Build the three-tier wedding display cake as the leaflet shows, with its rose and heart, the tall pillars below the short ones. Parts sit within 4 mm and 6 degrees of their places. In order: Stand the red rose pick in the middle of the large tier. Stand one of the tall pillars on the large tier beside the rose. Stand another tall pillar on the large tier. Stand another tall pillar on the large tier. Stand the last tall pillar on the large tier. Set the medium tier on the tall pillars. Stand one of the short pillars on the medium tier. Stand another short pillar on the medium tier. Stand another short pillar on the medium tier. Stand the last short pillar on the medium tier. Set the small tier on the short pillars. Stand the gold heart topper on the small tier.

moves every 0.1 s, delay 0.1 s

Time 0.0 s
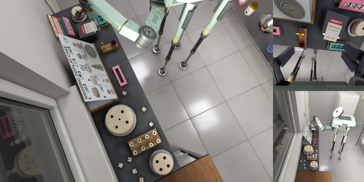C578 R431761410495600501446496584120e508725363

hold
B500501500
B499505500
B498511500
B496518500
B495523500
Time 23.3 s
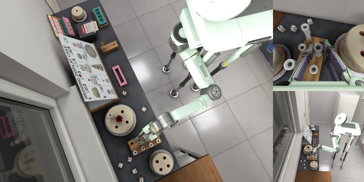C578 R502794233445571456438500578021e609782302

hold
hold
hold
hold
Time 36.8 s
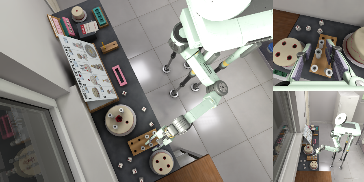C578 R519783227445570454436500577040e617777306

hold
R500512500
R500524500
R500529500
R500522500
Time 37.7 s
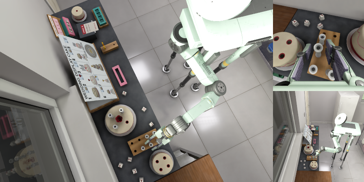C578 R519793227445570454436500577040e618784308

hold
hold
hold
hold
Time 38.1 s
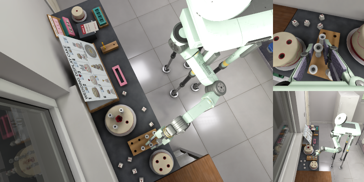C578 R519794227445570454436500577022e618784309

hold
hold
hold
hold
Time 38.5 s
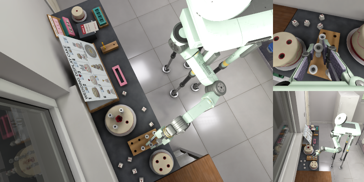C578 R519794227445570454436500577021e618784308

hold
R500484500
R499468501
R495454502
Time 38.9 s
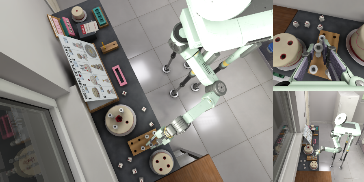C578 R519789227445570454436500577021e618783308

R489451504
R478456511
R469465521
R463477531
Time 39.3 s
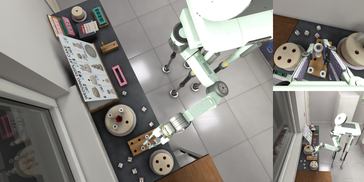C578 R513771230445570454436500577021e614770303

R461484536
R461491539
R462494539
R463497540
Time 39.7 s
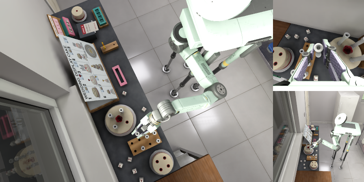C578 R497765245445570454436500576021e608763299

R465500538
R471510531
R481518520
R491515509
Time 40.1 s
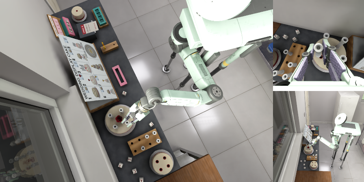C578 R484767259446570454435500576021e601759295

R497506503
hold
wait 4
R501500499
hold
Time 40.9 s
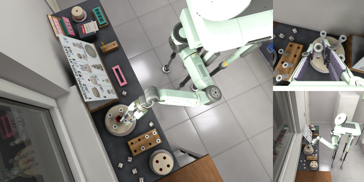C578 R482770260445570454436500577021e600761295

hold
hold
R500504501
R500509501
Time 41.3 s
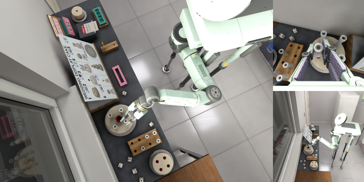C578 R483770260445570454436500577021e600761295

R500515501
R500519500
R500520500
R500518500
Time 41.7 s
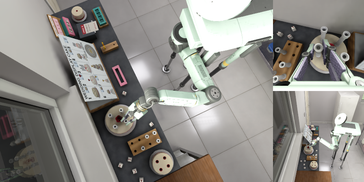C578 R483776260445570454436500577021e601764295

R500511500
hold
hold
R500501500500500500510
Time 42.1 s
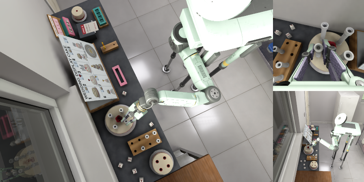C578 R483780260445570454436500577021e601767296

hold
hold
hold
R501491500500500500509
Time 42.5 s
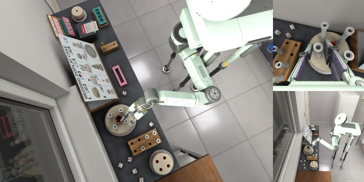C578 R483780260445570454436500577031e601768296

R502476499
R511466494500501500540
R527467485500501500540
R541479476500501500540
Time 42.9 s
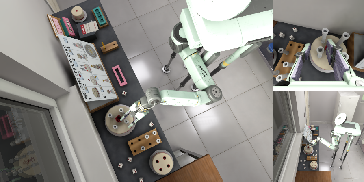C578 R486771259445570455436500577047e602763296

R548493472500501500540
R548505470501502500540
R548510468500502500540
R547512468500501500540
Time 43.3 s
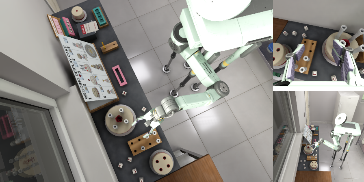C578 R505768247444570456438499579080e613766302

R546514468500501499535e515525514
R546515468500501499500e502538508
R547517467500501500500e496542506
R546518467500501500500e495534505
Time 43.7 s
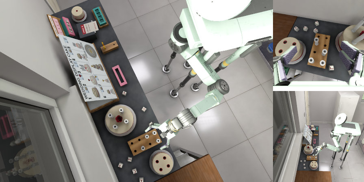C578 R525774234443570457440500580115e619777308

R545519467500501499500e497523505
R543520467500501499500e497515503
R543522466500501499500e496512502
R535525467
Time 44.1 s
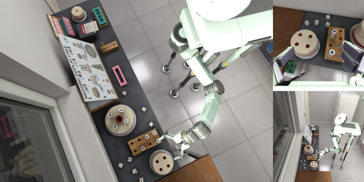C578 R543782220442570459442499581120e618788310

R523530469500501499500
R510529475
R500521485
R495511494
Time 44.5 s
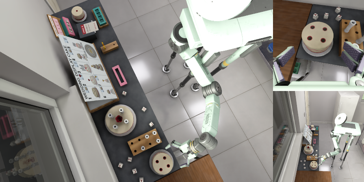C578 R552793209442571460443499582120e615791309

R496504498
hold
hold
hold
R495509497
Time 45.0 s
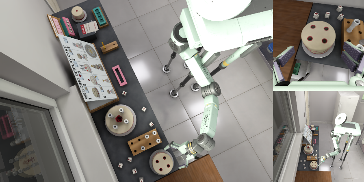C578 R550795208442571460443500582120e614792309

R489519493
R484527490
R483526490
R486521492
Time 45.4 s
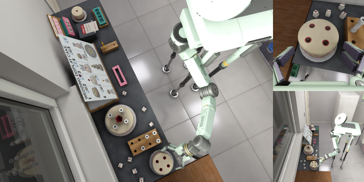C578 R546803205442571460443500582120e611794308

R490513493
R492510494
R493509495
hold
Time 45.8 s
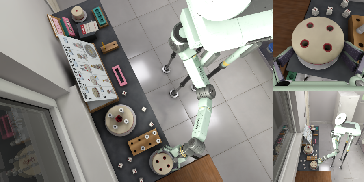C578 R542809202442571460443500582120e607796306

R498502499
R500500500
R500500500500500500484
hold
hold
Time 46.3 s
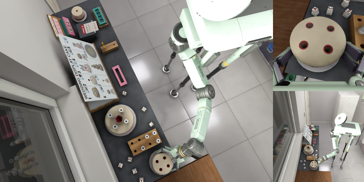C578 R541810202442571460443500582119e607797306

hold
hold
hold
hold
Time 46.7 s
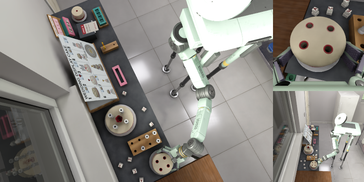C578 R541810202442571460443500582119e607797306

hold
R500484500
R499467501
R493453506
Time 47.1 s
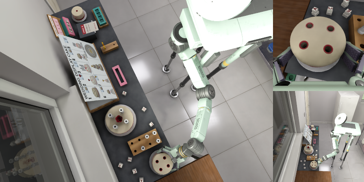C578 R541808202442571460443500582118e607796306

R486449512
R478453520
R472459526
R466463531
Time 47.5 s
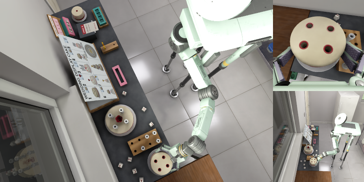C578 R536789206443571460442500582118e607787303

R465467533
R464471535
R465474536e491493493
R464475537e489492492
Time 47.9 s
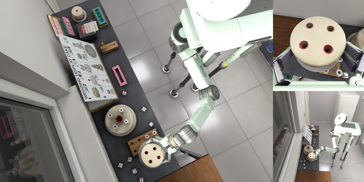C578 R522775220443571459442500582118e607782301

R463475537e490488492
R462476538
R463478538
R462480539
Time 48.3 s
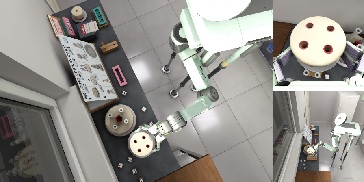C578 R506765235443571459442500582118e602777297

R461481540
R461483540
R462486539
R461491539
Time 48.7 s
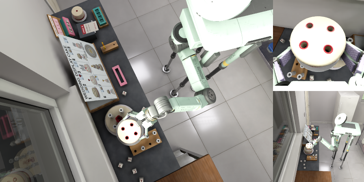C578 R490757251443571459442500582118e595770293

R462498539
R472512529
R485523516
R495519506
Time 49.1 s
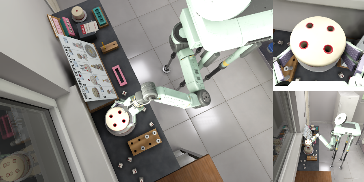C578 R476757266443571459442500582118e585765290

R499507501
hold
hold
R500504500499500502500
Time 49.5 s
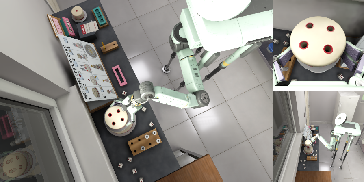C578 R474762268442571460443500582118e585768290

R500508500
R500511500499500502500
R501510500
R501510500
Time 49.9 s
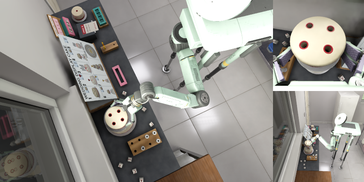C578 R474765268441569459443499582118e587771291

R500509500
hold
hold
R500501500
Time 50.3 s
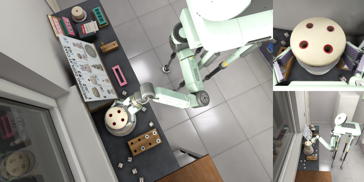C578 R474768267441569459443500582118e588774291

hold
R500501500500500500510
hold
R501499501
R509491506
